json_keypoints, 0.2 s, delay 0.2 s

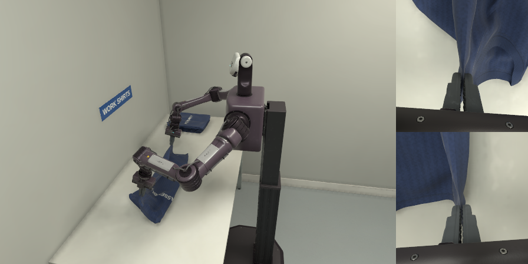R 587 -322 904, 23 1 -97, 97 5 23, 2. L 557 284 946, 26 -2 -97, -96 8 -26, 4. Base. Camera -23 1327 1909, 21 -86 -47, -97 -22 -4
{"right": {"points": [559.1, -323.2, 1020.5, 576.0, -322.7, 901.1, 597.6, -321.6, 906.3]}, "left": {"points": [525.5, 286.0, 1061.4, 545.4, 284.9, 942.5, 568.2, 283.0, 948.7]}, "base": [0.0, 0.0, 0.000]}

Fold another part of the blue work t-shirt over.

{"right": {"points": [530.1, -326.2, 1059.9, 553.6, -324.4, 941.8, 572.8, -322.7, 947.3]}, "left": {"points": [495.3, 292.2, 1094.6, 520.3, 289.0, 976.8, 539.4, 286.5, 982.7]}}
